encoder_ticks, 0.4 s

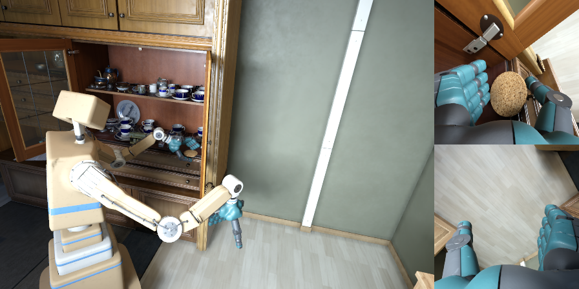R joints 48 44 75 -139 117 93, 621 -463 716, -1 0 -100, 0 100 0, 156, tips 0 -96 181, 43 93 184, 14 93 184, -14 93 184, -43 93 184. L joints 38 30 99 40 -69 43, 763 218 805, 77 -33 -55, -63 -53 -56, 84, tips 0 56 181, 43 -54 183, 14 -54 183, -14 -54 183, -43 -54 183. Torso joints 285. Camera 13 -1235 1618, 50 76 -41, 85 -53 6
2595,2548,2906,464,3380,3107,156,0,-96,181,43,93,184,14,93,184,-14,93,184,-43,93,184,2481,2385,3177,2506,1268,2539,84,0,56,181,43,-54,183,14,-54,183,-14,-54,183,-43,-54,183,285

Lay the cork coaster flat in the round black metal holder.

2595,2548,2906,463,3380,3107,156,0,-96,181,43,93,184,14,93,184,-14,93,184,-43,93,184,2472,2366,3202,2462,1258,2522,67,0,44,180,43,-47,183,14,-47,183,-14,-47,183,-43,-47,183,285
